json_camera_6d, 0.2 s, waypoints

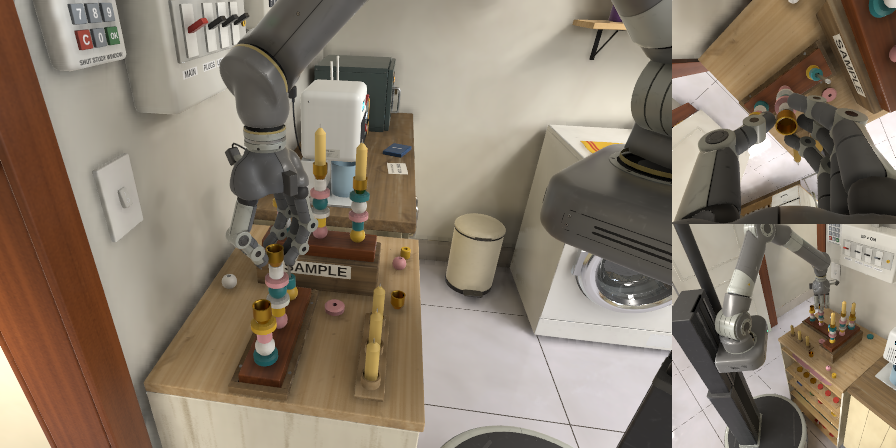R -103 42 686, -2 88 48, 74 -31 59, 29, tips 0 -24 176, 30 13 176, 0 28 179, -30 12 176. Base. Camera 564, 2 -87 -48
{"arm": {"position": [-0.103, 0.042, 0.686], "rotation": [-0.669, -0.368, 0.646, 0.743, -0.312, 0.592], "gripper": 0.029, "thumb": [0.000, -0.024, 0.176], "index": [0.030, 0.013, 0.176], "middle": [0.000, 0.028, 0.179], "ring": [-0.030, 0.012, 0.176]}, "base": [0.000, 0.000, 0.000]}

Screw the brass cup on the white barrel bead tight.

{"arm": {"position": [-0.102, 0.042, 0.685], "rotation": [-0.672, -0.367, 0.643, 0.740, -0.314, 0.594], "gripper": 0.045, "thumb": [0.000, -0.033, 0.176], "index": [0.030, 0.029, 0.178], "middle": [0.000, 0.035, 0.179], "ring": [-0.030, 0.029, 0.178]}, "base": [0.000, 0.000, 0.000]}
